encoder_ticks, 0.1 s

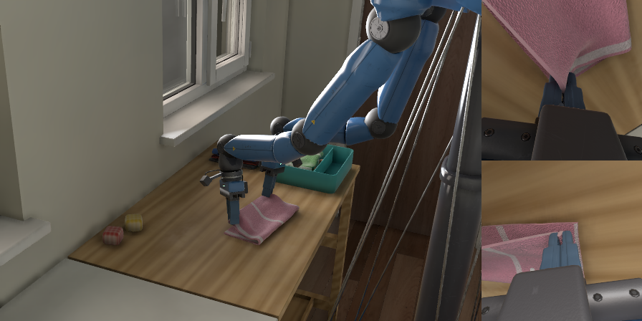R joints -5 6 78 14 -80 6, 480 -132 43, 6 24 -97, -5 -97 -24, 4. L joints -20 26 48 -6 -89 -113, 496 89 42, -20 19 -96, -68 67 28, 7. Torso joints 781. Base. Camera -154 1469 875, 39 -84 -39, -90 -43 4
1997,2117,2937,2204,1141,2116,4,1818,2347,2597,1975,1033,757,7,781,0,0,2048

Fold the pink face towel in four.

1997,2118,2935,2202,1142,2119,0,1819,2349,2595,1975,1034,756,5,781,0,0,2048
